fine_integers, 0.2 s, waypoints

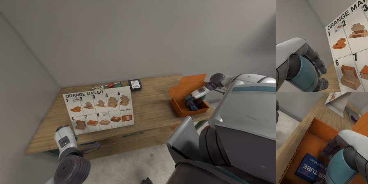R 180 -736 888, 0 0 -100, 59 81 0, 71, tips 21 12 153, 30 103 154, 6 104 154. L 535 92 982, 61 6 -79, -79 -7 -61, 13, tips 21 -42 153, 30 -75 154, 6 -75 154. Base. Head -42 45. Camera 124 -55 1523, 53 -47 -71, -67 -74 0
18038,-73633,88758,-9739,-29820,-24,7067,2141,1216,15326,3017,10295,15440,562,10351,15416,53487,9212,98156,-19132,17411,-5903,1271,2131,-4153,15349,2997,-7473,15450,627,-7455,15450,0,0,0,-7322,7843

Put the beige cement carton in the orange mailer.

18134,-72778,93558,-9730,-29812,-26,6564,2141,1616,15326,3017,9895,15440,562,10051,15416,53465,9268,98176,-19135,17409,-5909,1268,2133,-4142,15350,2995,-7465,15378,626,-7451,15454,19,31,5,-7295,7837
